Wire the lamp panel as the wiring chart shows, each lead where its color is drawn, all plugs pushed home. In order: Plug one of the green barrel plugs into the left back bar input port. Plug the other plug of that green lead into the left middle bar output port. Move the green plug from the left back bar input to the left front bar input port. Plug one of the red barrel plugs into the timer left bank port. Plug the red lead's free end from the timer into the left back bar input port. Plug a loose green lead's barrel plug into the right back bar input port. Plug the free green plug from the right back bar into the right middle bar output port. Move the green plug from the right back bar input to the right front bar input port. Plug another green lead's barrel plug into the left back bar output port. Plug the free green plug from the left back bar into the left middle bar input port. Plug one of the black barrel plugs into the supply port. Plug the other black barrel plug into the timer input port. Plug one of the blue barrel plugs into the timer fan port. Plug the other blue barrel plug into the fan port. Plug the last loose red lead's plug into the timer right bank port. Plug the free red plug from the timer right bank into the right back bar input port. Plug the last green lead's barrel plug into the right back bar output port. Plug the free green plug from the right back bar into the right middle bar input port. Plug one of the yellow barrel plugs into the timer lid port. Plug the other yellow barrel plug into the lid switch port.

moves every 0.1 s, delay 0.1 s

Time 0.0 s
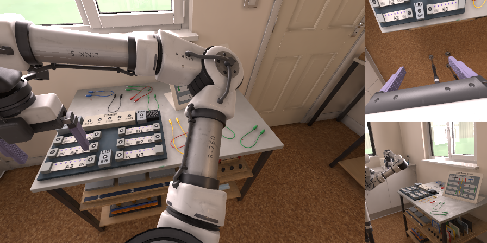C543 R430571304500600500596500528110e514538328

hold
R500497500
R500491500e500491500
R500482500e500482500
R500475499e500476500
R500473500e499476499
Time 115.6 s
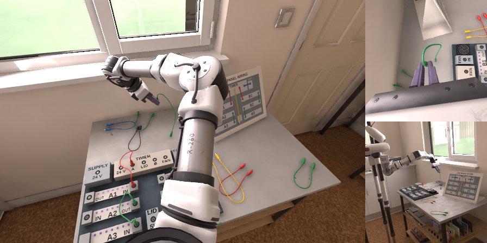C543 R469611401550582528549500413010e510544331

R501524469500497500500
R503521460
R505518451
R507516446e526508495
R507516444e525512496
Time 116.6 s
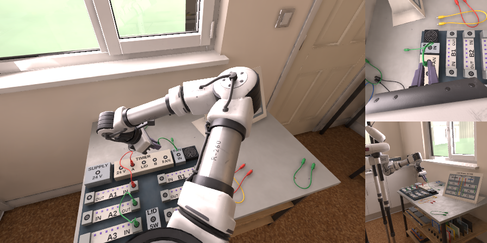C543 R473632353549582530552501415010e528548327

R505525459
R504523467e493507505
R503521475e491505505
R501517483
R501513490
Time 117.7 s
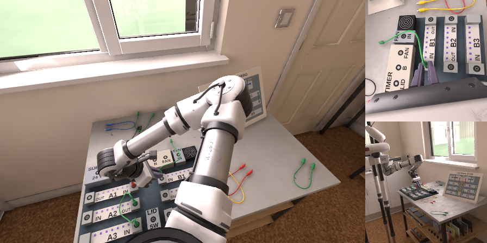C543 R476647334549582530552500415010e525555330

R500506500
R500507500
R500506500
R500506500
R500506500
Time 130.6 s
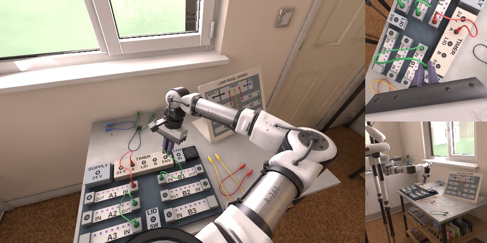C543 R482631345476593471421499561010e565573304

R496500456486520515500
R496504462488517513500e521529456
R497509469491513510500e515529461
R498514476494510508500e510525467
R499518483497506505500
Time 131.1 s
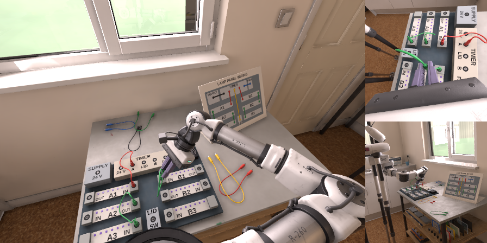C543 R480633324446576464444500583010e577586282

R499523488
R499523492
R500520494
R501515496
R501512497
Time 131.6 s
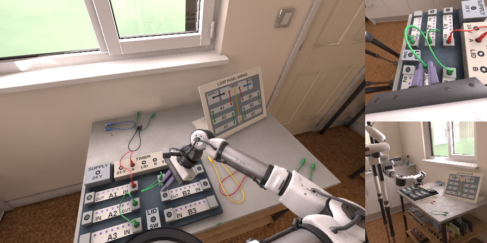C543 R480643318441573465449500586010e579593275

R500507498
R500503499
hold
hold
R501503500
R501507501
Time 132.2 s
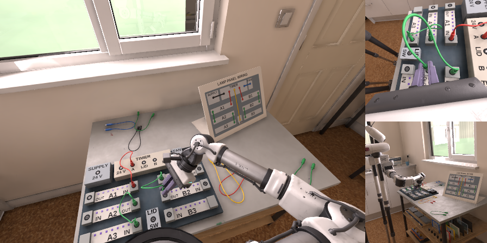C543 R480646317441573465449500586010e579594274

R501508501
R501507501
R501507500
R500507500
R500507500
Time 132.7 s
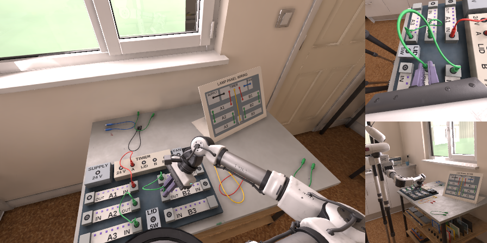C543 R481650317441573465449500586010e578595274

R500507500
R500507500e499508498
R501509501e499506499
R501511501e499506499
R501512501e499504500
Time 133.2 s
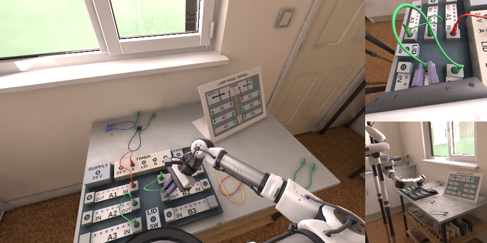C543 R480653317441572465449500586010e578598274

Re499502501
hold
hold
R501505501
R501502501
R501500501
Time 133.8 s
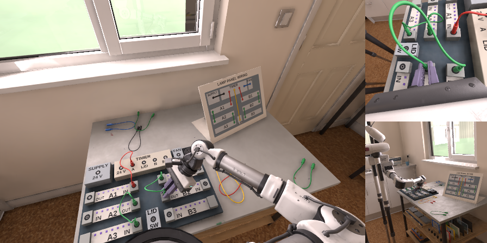C543 R480654317441572465449500586010e578599274

R501499501
hold
hold
R500500500500500500500
hold
hold
hold
R500500500500500500516
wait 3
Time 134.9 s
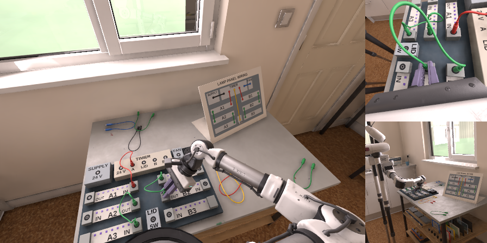C543 R480654317441573465449500586010e578598274

hold
hold
R501499501
R504495502
R507490505
R509485508501502500500
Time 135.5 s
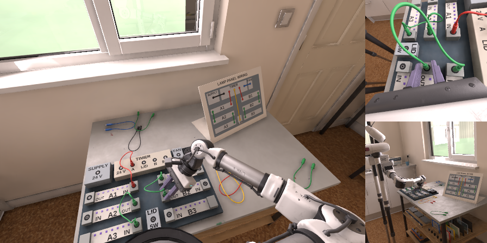C543 R481653317441573465449500586026e578597273

R508481512501504499500
R503475518501507498500
R499474523502510496500
R496477525502511496500
R494485524502511496500e498490511
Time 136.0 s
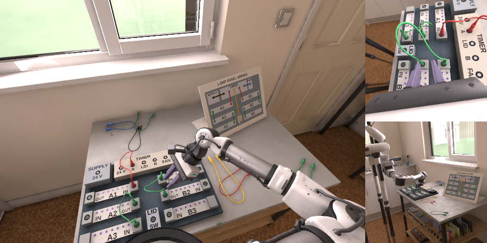C543 R483642325440575472457500590026e579590274

R494494523501511497500e497494511
R496503520501509498500e497498509
R501510513
R503513507500502499500
R504512504
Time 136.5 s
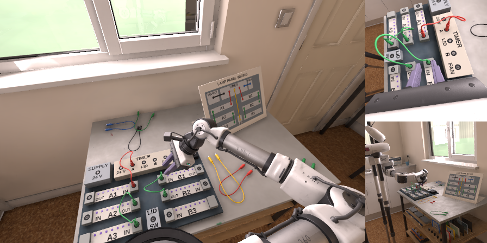C543 R481640335441579483471500596026e578587279

R504508503
hold
hold
R500500500
hold
R499502500
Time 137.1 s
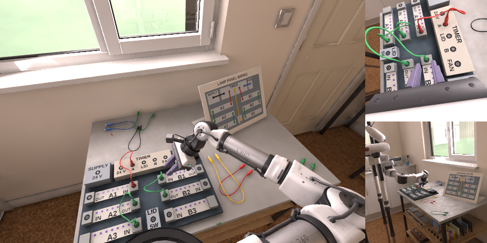C543 R483644336441579483472500596026e578588279

R497505499
R494508498500500501500
R491511497
R490515497
R489516496
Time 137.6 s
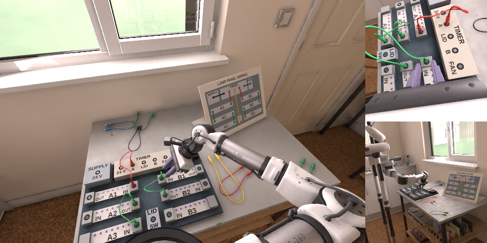C543 R480647335441579483472500596026e577590280

R489514497
R491511497
R494508498
hold
hold
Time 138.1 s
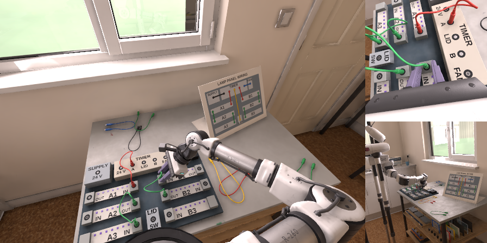C543 R476654334441579483472500596026e576593282

hold
R500500500500500500474
hold
hold
hold
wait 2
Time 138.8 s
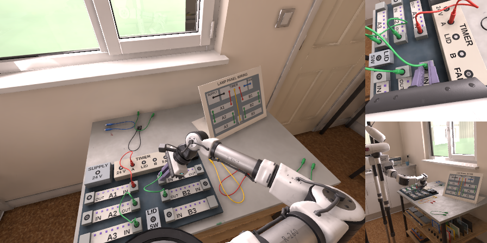C543 R476654334441579483472500596011e576593282

R500499500
R500497500
R500494500
R500489500
R501483499500499501500e501495499
R502477495500497501500e501494498
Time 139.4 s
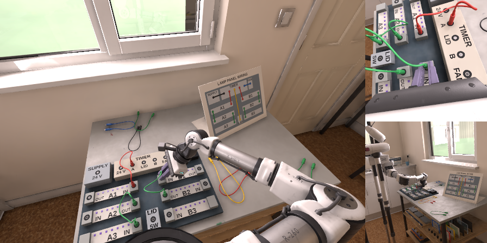C543 R476651334441579483472500596011e576592283

R503475489500493500500e503490497
R505471481500489500500e503488496
R507469472499485500500
R511470461499480500500
R513476454500477500500
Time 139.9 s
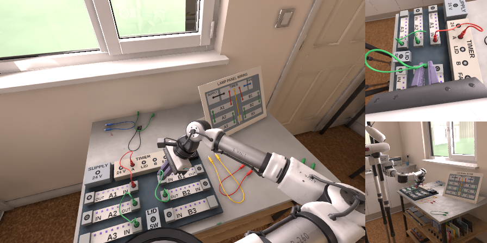C543 R478637325445579473455500590011e578587280

R513486453500479500500
R512497457499482500500e505501484
R510508465499486500500
R508517474500490500500
R505523485
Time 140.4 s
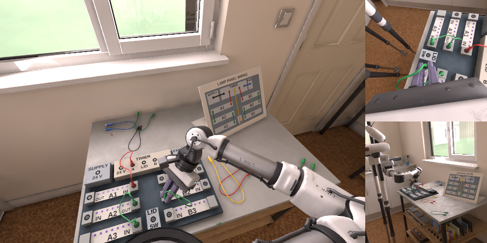C543 R484634304456579457430500571011e581584272

R502524492500498500500
R501522497
R501518498
R500513499
R500509499
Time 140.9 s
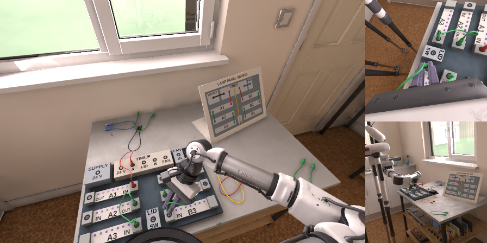C543 R486645300457579455428500569011e581588270

hold
hold
hold
hold
R501503500
R501506500
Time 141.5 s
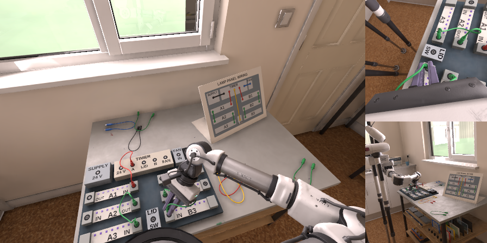C543 R486646300457579456428500569011e581589269

R501508501
R501507501
R501507500
R500506500e499507499
R500506500
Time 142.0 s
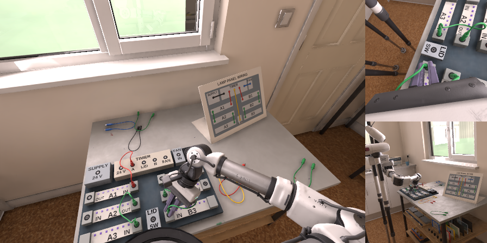C543 R486650300457579456428500569011e581590269

R500507500
R500508500
R500509500
R500510500
R500511500
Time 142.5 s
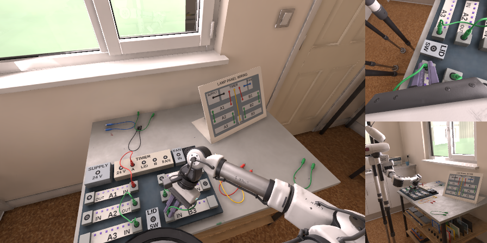C543 R486653300457578455428499569011e580593269

R500509500
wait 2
R500504500
R500501500
R500499500
R500498501
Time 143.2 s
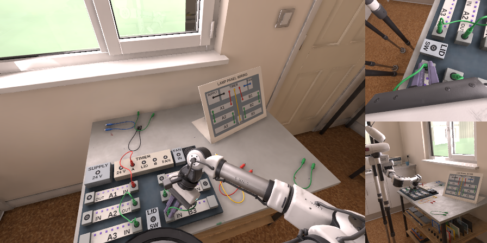C543 R486654300457578455428499569011e580593269

hold
hold
R500502501
R500506500
R500507500
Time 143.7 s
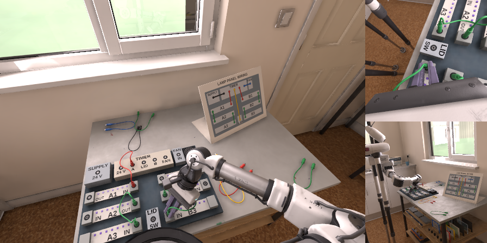C543 R486654300457579455428500569011e580593270

R500506500
R500504500
R500501500
hold
hold
R500500500
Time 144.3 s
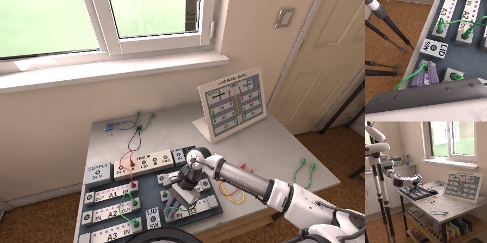C543 R486654300457579456428500569011e580592269

hold
hold
hold
R500500500500500500515
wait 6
R502496503
